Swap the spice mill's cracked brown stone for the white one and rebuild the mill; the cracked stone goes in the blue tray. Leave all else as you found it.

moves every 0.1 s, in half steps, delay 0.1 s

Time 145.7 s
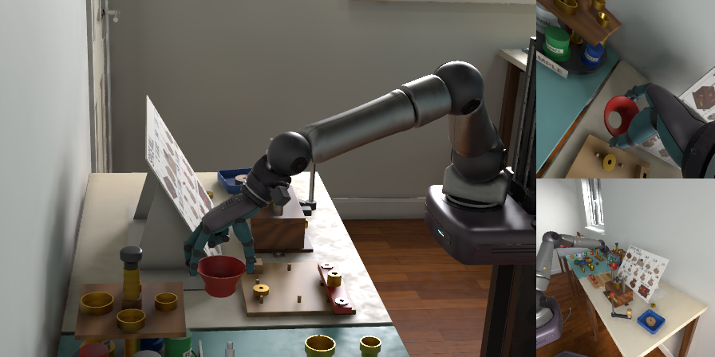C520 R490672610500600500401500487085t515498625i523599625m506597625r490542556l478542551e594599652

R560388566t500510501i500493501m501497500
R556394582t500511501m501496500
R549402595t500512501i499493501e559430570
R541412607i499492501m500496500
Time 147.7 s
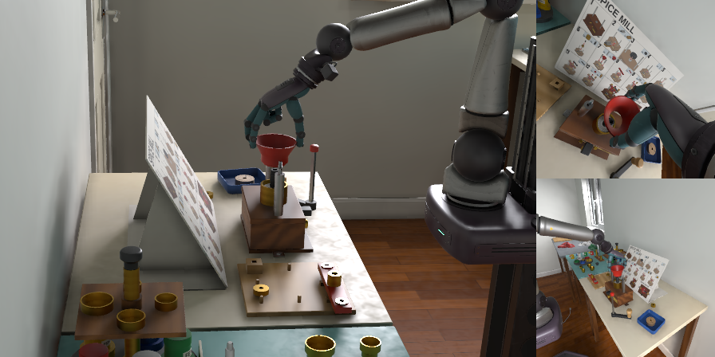C520 R512644694501600500401501486084t515498625i523598625m506596625r490543557l478542551e623565712

R502524502t500503500m501500500r500499502l500499501
R502510500t500505500i499495501l501499502
Rt500504501i499497501r500499502
Rt500503501r500499502l501500502
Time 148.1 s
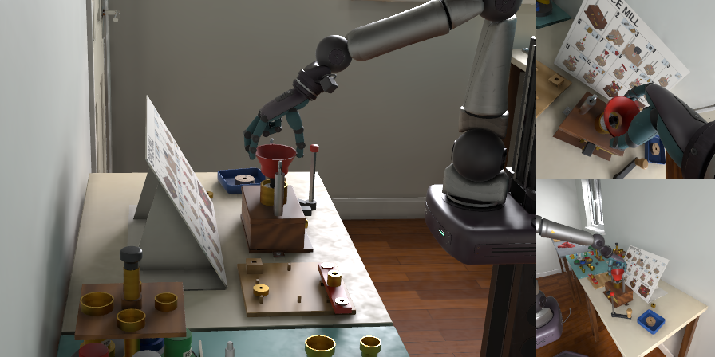C520 R512648694500600500401500487085t515497624i523598626m507597625r490542559l479541553e621565709

Ri500498500r500499502
Rt500505500i500496500m499500500r500499502l500499502
Rt500510501i500494501m499497500r500500501
Rt501516501i500491501m499494500r500501499l500500499
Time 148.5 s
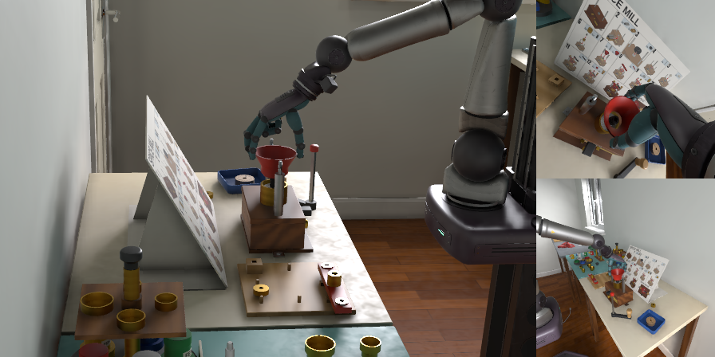C520 R512648694500600500401500487085t515497624i523598625m506597625r490541561l479540555e621565709

Rt501512501i500493501m500495500r500501497
Rt501508501i500495501m500497500l501501498
Rt500505501i499496501m500499500r500501498l500501498
Rt500504501i499497501l500501499
